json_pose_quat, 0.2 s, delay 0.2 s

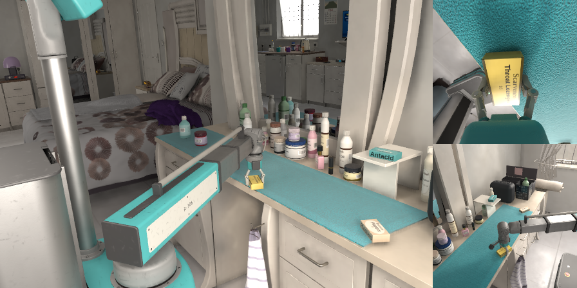R 674 436 16, 0 0 -100, 91 -41 0, 49. Camera -170 -754 625, 47 83 -29, 86 -51 -6
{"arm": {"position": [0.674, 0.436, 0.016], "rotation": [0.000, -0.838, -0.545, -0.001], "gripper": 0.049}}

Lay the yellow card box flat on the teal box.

{"arm": {"position": [0.674, 0.435, 0.037], "gripper": 0.046}}
